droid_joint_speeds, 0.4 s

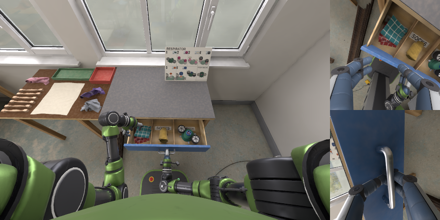R joints -84 -11 62 -98 -91 -51, 327 -16 668, 84 -2 -55, -55 1 -84, 0, tips 0 -1 141, 12 1 145, -12 2 144. L joints 9 -10 129 40 -103 119, 397 202 882, 1 0 -100, 40 -92 0, 56, tips 0 37 145, 12 -36 147, -12 -36 146. Torso joints 609. Base. Head 0 57. Camera 101 1 1601, 54 0 -84, 0 -100 0

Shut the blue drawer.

[0.33, 0.04, -0.05, -0.22, 0.23, 0.06, 1.00, 0.000, 0.000, 0.000, 0.000, 0.000, 0.000, 0.000, 0.000, 0.000, 0.00, 0.00, 0.00, 0.00, 0.00, 0.00, 0.56, 0.000, 0.000, 0.000, 0.000, 0.000, 0.000, 0.000, 0.000, 0.000, 0.000, 0.000, 0.000, 0.000, 0.00, 0.00]
